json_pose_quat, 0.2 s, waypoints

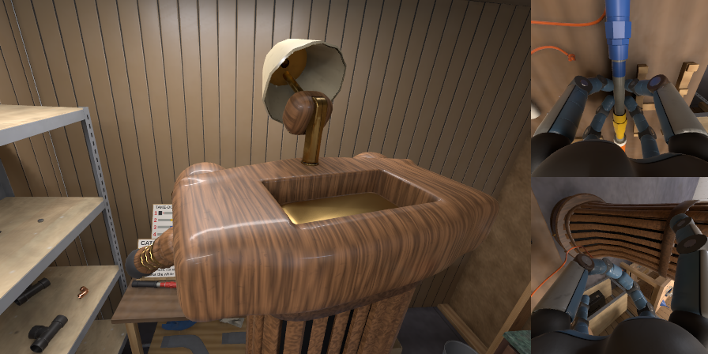R 274 -170 153, -64 17 -75, -33 82 47, 0, tips 0 -8 163, 115 0 177, 0 8 163, -116 0 177. L 587 139 24, 0 0 -100, -90 -43 0, 29, tips 0 24 179, 24 -1 178, 1 -24 178, -25 0 178. Base. Camera -453 298 1127, 86 -33 -39, -33 -94 5
{"right": {"position": [0.274, -0.170, 0.153], "rotation": [0.304, 0.241, -0.904, -0.177], "gripper": 0.000, "thumb": [0.000, -0.008, 0.163], "index": [0.115, 0.000, 0.177], "middle": [0.000, 0.008, 0.163], "ring": [-0.116, 0.000, 0.177]}, "left": {"position": [0.587, 0.139, 0.024], "rotation": [0.001, -0.845, 0.535, -0.001], "gripper": 0.029, "thumb": [0.000, 0.024, 0.179], "index": [0.024, -0.001, 0.178], "middle": [0.001, -0.024, 0.178], "ring": [-0.025, 0.000, 0.178]}, "base": [0.000, 0.000, 0.000]}

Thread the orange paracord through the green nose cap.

{"right": {"position": [0.275, -0.167, 0.130], "rotation": [0.299, 0.241, -0.907, -0.175], "thumb": [0.000, -0.004, 0.160], "middle": [0.000, 0.001, 0.158], "ring": [-0.115, 0.000, 0.177]}, "left": {"position": [0.587, 0.139, 0.025], "rotation": [0.001, -0.845, 0.535, 0.000], "gripper": 0.014, "thumb": [0.001, 0.014, 0.174], "index": [0.013, 0.007, 0.173], "middle": [-0.007, -0.013, 0.173], "ring": [-0.012, -0.006, 0.171]}}
